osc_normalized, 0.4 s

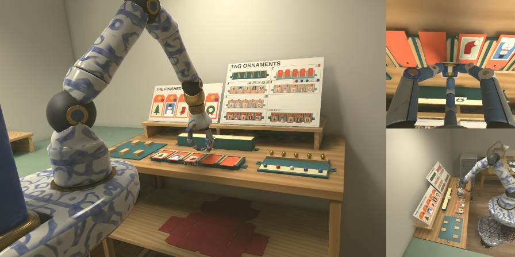R 541 -111 911, 21 -1 -98, 47 88 9, 28, tips 0 -24 146, 19 12 146, -17 10 145. Base. Camera -402 -580 1248, 85 46 -24, 46 -89 -9

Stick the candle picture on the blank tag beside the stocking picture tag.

[-0.223, -0.172, -0.035, -0.004, 0.042, 0.005, 0.64, 0.000, 0.000, 0.000, 0.000, 0.000, 0.000, 0.000, 0.000, 0.000, 0.000, 0.000, 0.000]
